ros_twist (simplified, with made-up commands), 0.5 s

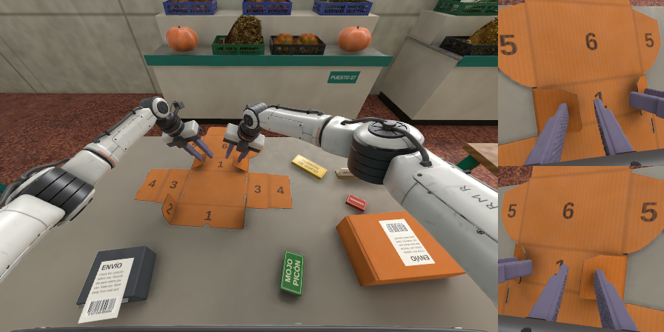R 650 62 54, 28 32 -90, -7 -93 -35, 40. L 657 179 54, 18 -36 -92, -6 -93 35, 40. Base. Head 0 48. Camera 150 0 555, 67 0 -74, 0 -100 0

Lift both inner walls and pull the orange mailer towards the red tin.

right_twist: {linear: {x: -0.033, y: -0.154, z: 0.106}, angular: {x: -0.29, y: 0.16, z: 0.03}}
right_gripper: {position: 0.040}
left_twist: {linear: {x: -0.012, y: 0.157, z: 0.106}, angular: {x: 0.31, y: 0.08, z: -0.02}}
left_gripper: {position: 0.040}
cmd_vel: {linear: {x: 0.000, y: 0.000}, angular: {z: 0.000}}
head: {pan: 0.00, tilt: 0.00}
